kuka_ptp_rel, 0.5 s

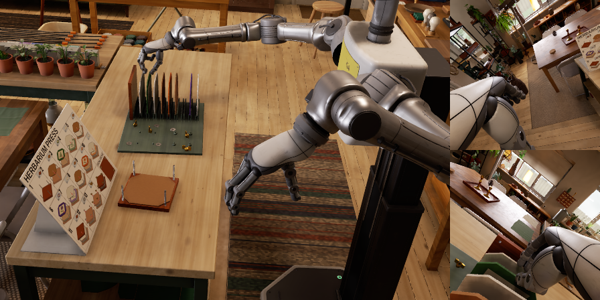R joints 39 64 -39 73 63 -38 15, 766 -567 197, 20 0 -98, 98 2 20, 10, tips 16 37 134, 25 64 135, 7 63 135, -11 43 71. L joints 126 130 -102 99 -87 80 -172, 403 614 514, 0 0 -100, -97 -26 0, 104, tips 9 10 133, 25 -112 135, 6 -113 135, -11 -113 131. Torso joints 832. Base. Camera 507 1358 1107, -3 -83 -55, -100 0 6

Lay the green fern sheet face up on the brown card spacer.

R: PTP_REL {A1 -0.95, A2 -1.82, A3 -0.33, A4 -1.89, A5 -0.90, A6 1.94, A7 -0.65}
R: GRIP(9.6)
